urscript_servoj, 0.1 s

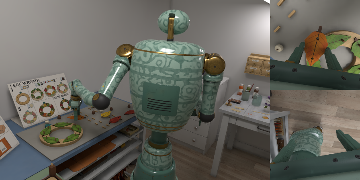R joints 5 4 -12 95 43 -118 52, 362 -196 789, 0 0 -100, 0 -100 0, 110. L joints -45 6 66 115 84 -115 -87, -14 542 886, 1 0 -100, -96 -29 -1, 54. Torso joints 428. Base. Camera -1131 -106 1530, 92 22 -33, 25 -97 6
servoj([0.0861, 0.0611, -0.2067, 1.6568, 0.7578, -2.0551, 0.9039]) # right
rq_move(0) # right
servoj([-0.7768, 0.1090, 1.1589, 2.0057, 1.4589, -2.0056, -1.5147]) # left
rq_move(130) # left
set_torso([0.428])
set_base([0.000, 0.000, 0.0000])

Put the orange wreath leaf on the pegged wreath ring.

servoj([0.0860, 0.0610, -0.2062, 1.6587, 0.7583, -2.0573, 0.9046]) # right
servoj([-0.8241, 0.0311, 1.2583, 1.9531, 1.4756, -1.9502, -1.6336]) # left
rq_move(153) # left
set_base([0.000, 0.000, -0.0003])
